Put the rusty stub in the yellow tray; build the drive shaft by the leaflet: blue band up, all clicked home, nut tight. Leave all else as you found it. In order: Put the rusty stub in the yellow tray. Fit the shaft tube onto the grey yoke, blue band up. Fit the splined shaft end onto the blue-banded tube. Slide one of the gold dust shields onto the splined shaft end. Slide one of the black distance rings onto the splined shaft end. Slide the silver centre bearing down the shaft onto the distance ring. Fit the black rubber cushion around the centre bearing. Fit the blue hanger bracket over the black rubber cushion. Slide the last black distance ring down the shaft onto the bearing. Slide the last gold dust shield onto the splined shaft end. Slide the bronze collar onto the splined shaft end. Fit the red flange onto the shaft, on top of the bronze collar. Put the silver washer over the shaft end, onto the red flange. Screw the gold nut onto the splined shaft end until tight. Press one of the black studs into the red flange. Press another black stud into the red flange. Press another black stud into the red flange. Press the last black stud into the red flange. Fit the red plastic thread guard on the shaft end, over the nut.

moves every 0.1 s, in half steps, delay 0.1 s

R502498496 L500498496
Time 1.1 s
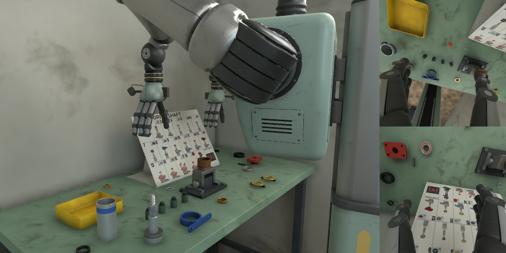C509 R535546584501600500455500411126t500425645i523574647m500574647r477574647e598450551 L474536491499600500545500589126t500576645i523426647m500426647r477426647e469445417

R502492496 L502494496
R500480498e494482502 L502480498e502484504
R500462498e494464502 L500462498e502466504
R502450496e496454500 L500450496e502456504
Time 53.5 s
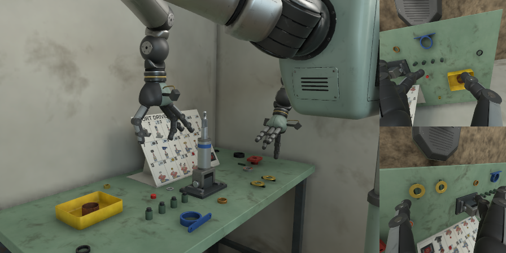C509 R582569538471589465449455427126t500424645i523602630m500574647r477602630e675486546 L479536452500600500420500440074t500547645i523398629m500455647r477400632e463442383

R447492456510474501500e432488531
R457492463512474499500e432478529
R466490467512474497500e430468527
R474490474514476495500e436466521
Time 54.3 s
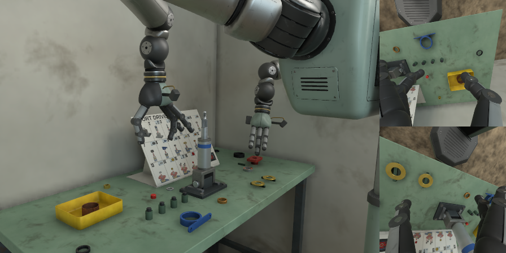C509 R568566527488597477480475405126t500424645i523602630m500574647r477602630e645472557 L479536452500600500420500440074t500547645i523397629m500455647r477400632e463442383

R502492506519484493500e458458505
R503490510517486493500e460460501
R505490512515490493500e464460499
R507490513515490493500e466460498
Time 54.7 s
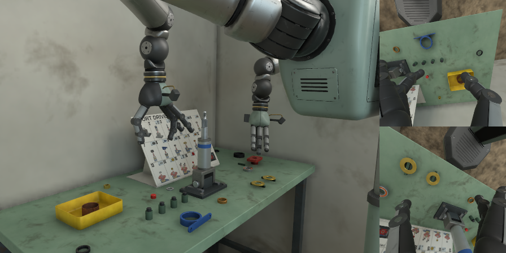C509 R569564529495599489489488401126t500424645i523602630m500574647r477602630e637463558 L479536452500600500420500440074t500547645i523398629m500455647r477400632e463442383

R507490513512492495500e472466496
R507490513512494495500e476472496
R507492513510494497500e482476497
R507494509506496496500e486482497
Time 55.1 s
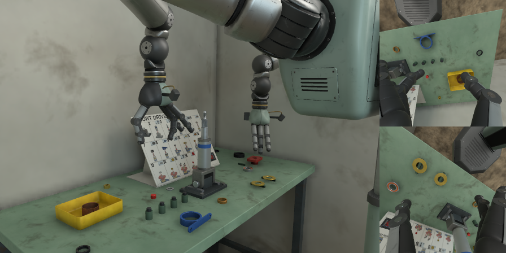C509 R570563532499600497493497400126t500424645i523602630m500574647r477602630e633458557 L479536452500600500420500440074t500547645i523398629m500455647r477400632e463442383

R506494506504498498500e492486497
R504496504504498498500
hold
hold
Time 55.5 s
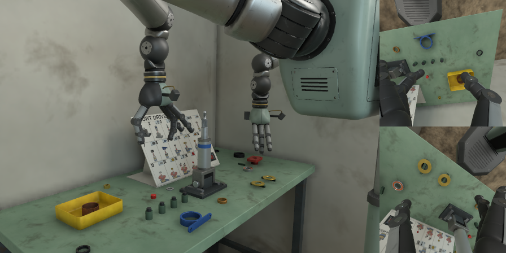C509 R571562534500600500495500400126t500424645i523602630m500574647r477602630e631454557 L479536452500600500420500440074t500547645i523398629m500455647r477400632e463442383

hold
R502500498
hold
R504498496
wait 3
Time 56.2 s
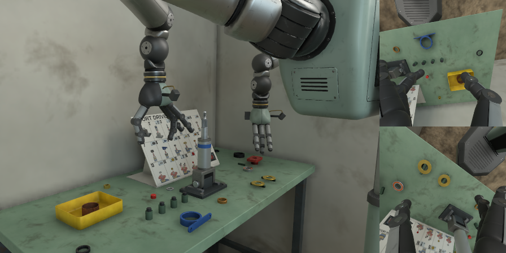C509 R571562533500600500495500400126t500424645i523602630m500574647r477602630e631454557 L479536452500600500420500440074t500547645i523398629m500455647r477400632e463442383

R500504500t500503500m500497500
R500508500t500507500m500494500
R502510498t500510500m500491500
R502512498t500511500m500490500
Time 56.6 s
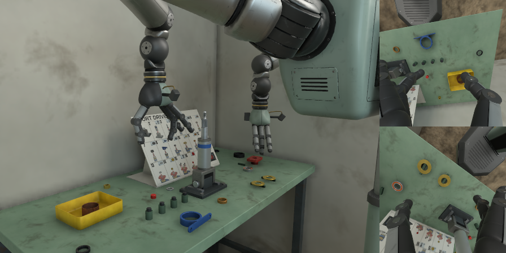C509 R571563533500600500495500400119t500430645i523602630m500568647r477602630e630455557 L479536452500600500420500440074t500547645i523398629m500455647r477400632e463442383

R502518498t500510500m500489500
R502522498t500508500m500489500
R502526500t500506500m500489500
R500528500t500506499m500489499
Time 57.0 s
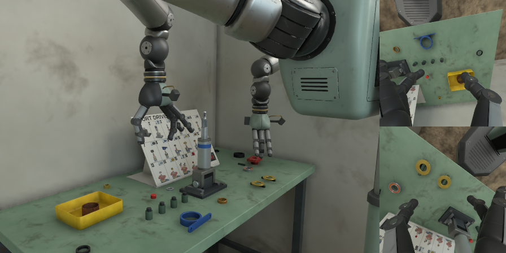C509 R571567533500600500495500400099t500440646i523602630m500556647r477602630e630458557 L479536452500600500420500440074t500547645i523398629m500455647r477400632e463442383

R502532500t500506499m500489499
R502534500t500507500m500496500
R502536498t500508500m500496500
R502536498t500509500m500497499
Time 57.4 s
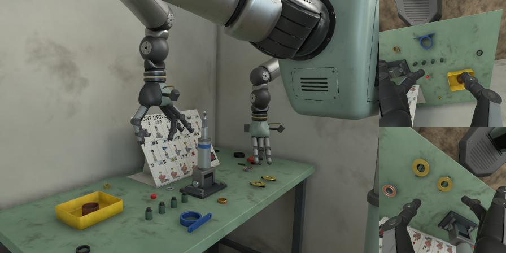C509 R571575534500600500495500400083t500446645i523602630m500546646r477602630e628462558 L479536452500600500420500440074t500547645i523398629m500455647r477400632e463442383

R502534498500500502500t500503499m500498500e502540502
R500530500t500507500i500499500m500484498r500499500
R502526500t500498500i500501499m500499500r500501499
R502522498t500501500
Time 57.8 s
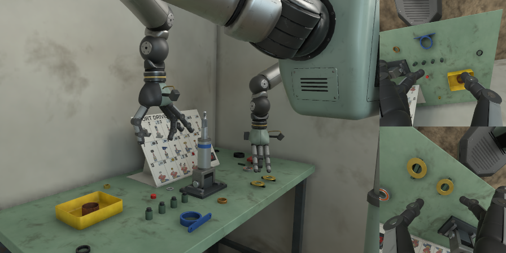C509 R571583534500600500495500400066t500453645i523599632m500536645r477599632e627470558 L479536452500600500420500440074t500547645i523397629m500455647r477400632e463442383

R500518500t500501500m500503500
R500514500t500514499i500501499m500482496r500501499
R502510498t500501500i500502498m500502500r500502498
R502506498t500502500m500501500
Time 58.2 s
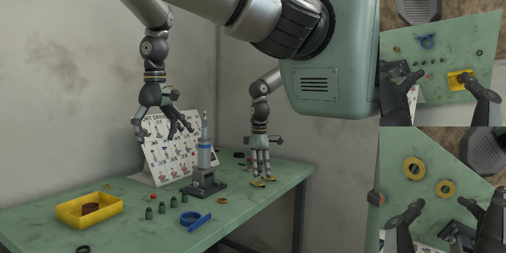C509 R571586534500600500495500400058t500457645i523600632m500533644r477600632e627472558 L479536452500600500420500440074t500547645i523398629m500455647r477400632e463442383

Rt500497499i500504496m500512501r500504496
hold
hold
hold
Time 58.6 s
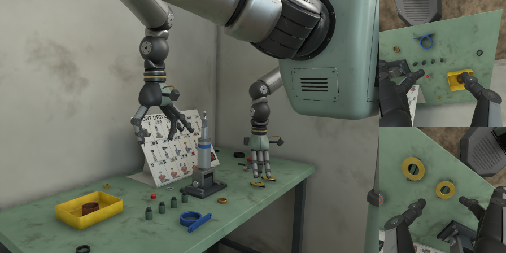C509 R571587534500600500495500400068t500456644i523600632m500542645r477600632e627472558 L479536452500600500420500440074t500547645i523398629m500455647r477400632e463442383

hold
R500498500
hold
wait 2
R504512496t500503495i500503497m500497495r500503497
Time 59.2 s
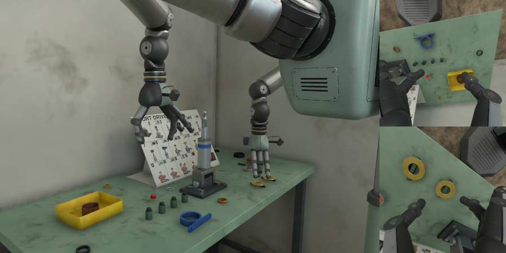C509 R571587534500600500495500400069t500455644i523600632m500543645r477600632e627472558 L479536452500600500420500440074t500547645i523398629m500455647r477400632e463442383

R505528492t500505493m500495493
R507544490
R507550490t500503497i500503497m500499500r500503497
R505540492t500503500i500502499m500495500r500502499
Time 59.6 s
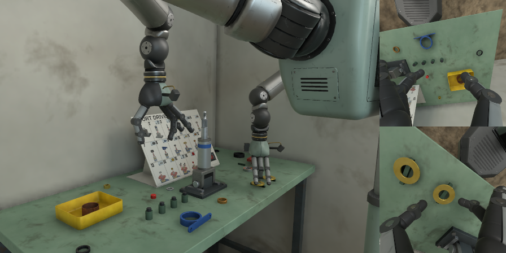C509 R571596532500600500495500400060t500460638i523599632m500538639r477599632e625478557 L479536452500600500420500440074t500547645i523398629m500455647r477400632e463442383

R502526496t500501499i500503497m500497496r500503497
R502514498t500503494m500495492
R502506498t500506491m500498493
Rt500502495m500497495
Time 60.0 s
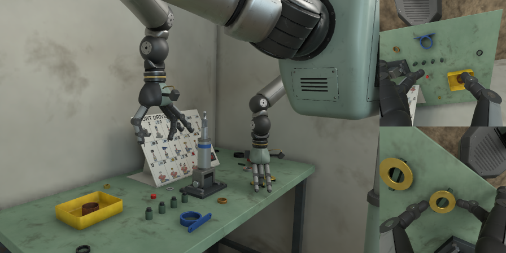C509 R572600532500600500495500400052t500463635i523602630m500533634r477602630e624481557 L479536452500600500420500440074t500547645i523398629m500455647r477400632e463442383

R502502498t500501496m500496497
Rt500500498
Rt500501499
R500498500t500502500
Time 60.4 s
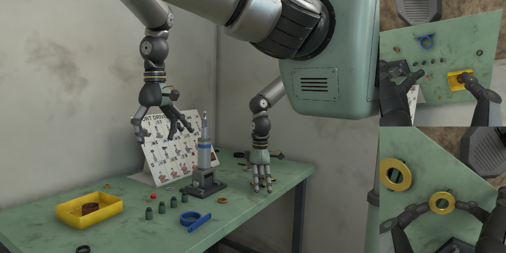C509 R572600532500600500495500400045t500466629i523602629m500529631r477602629e624481557 L479536452500600500420500440074t500547645i523398629m500455647r477400632e463442383

Rt500499503m500498500
R500496500t500501502i500497503m500495499r500497503
R502486498t500502501i500494505m500494498r500494505e498486502
R500470496500502500500t500503499m500494498
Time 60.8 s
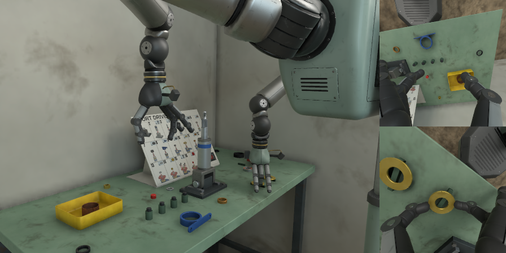C509 R571600532500600500495500400043t500466630i523601630m500527630r477601630e624481557 L479536452500600500420500440074t500547645i523398629m500455647r477400632e463442383

R493448485t500505498i500494505m500494498r500494505
R486428471500504500500t500505497i500494505m500493498r500494505
R477416456500506500500i500493505r500493505
R472412448i500493505r500493505e460452493
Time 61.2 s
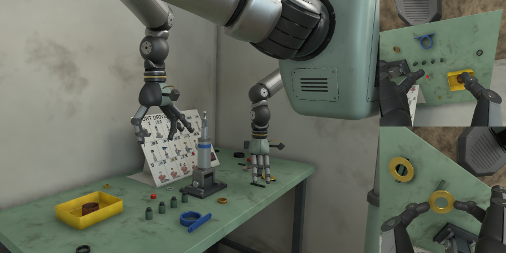C509 R569587528499600500493500400043t500466630i523594636m500527630r477594636e624475558 L479536452500600500420500440074t500547645i523398629m500455647r477400632e463443383

R470412444500504498500i500494504r500494504
R470414444500506498500i500493504r500493504
R468412442500506500500
R468414442500506500500
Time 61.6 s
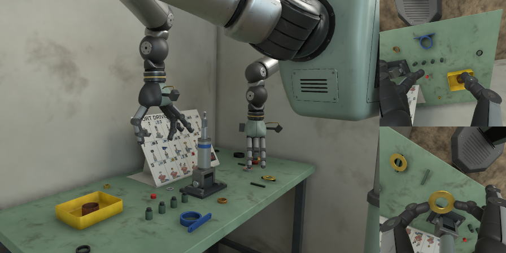C509 R562568516500600500489500401043t500467630i523586641m500528631r477586641e615465556 L479536452500600500420500440074t500547645i523398629m500455647r477400632e463443383

R468414442498506500500i500496502m500492497r500496502e450428474
R468414442498504500500i500496502r500496502e450414466
R470412442500504500500e456426465
R470414440500506500500i500497501r500497501e461436463
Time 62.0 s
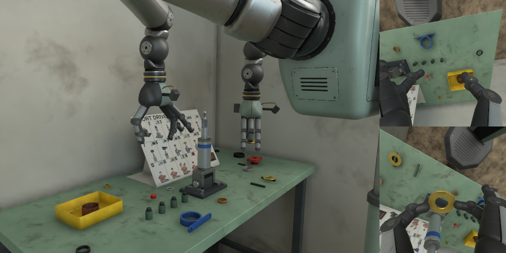C509 R555550503499600500485500401043t500467630i523582644m500528631r477582644e605450550 L479536452500600500420500440074t500547645i523398629m500455647r477400632e463442383

R470414442498506500500e467422453
R470414444498504500500i500497501r500497501e474422450
R474420448498504500500e477444454
R475428452498504500500
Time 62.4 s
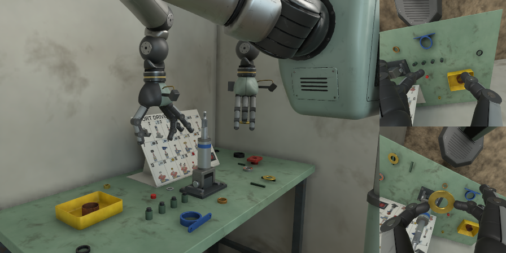C509 R548531491500600501481500402043t500467630i523579645m500528631r477579645e597433541 L479536452500600500420500440074t500547645i523398629m500455647r477400632e463442383

R483446465
R492466477500502500500
R497484490
hold
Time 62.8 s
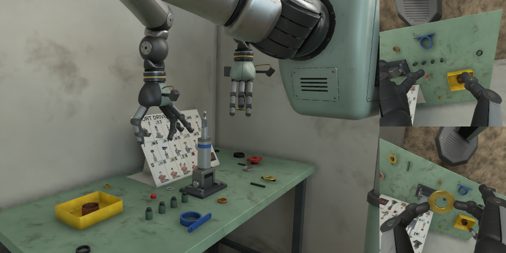C509 R544521484500600500479500402043t500467630i523578645m500528631r477578645e594426535 L479536452500600500420500440074t500547645i523398629m500455647r477400632e463442383

hold
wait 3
R506498500
hold
hold
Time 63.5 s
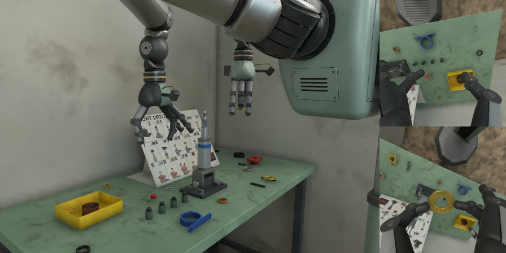C509 R544521484500600500479500402043t500467630i523578645m500528631r477578645e594426534 L479536452500600500420500440074t500547645i523398629m500455647r477400632e463442383

R502500500
hold
hold
B505496505
B515488513
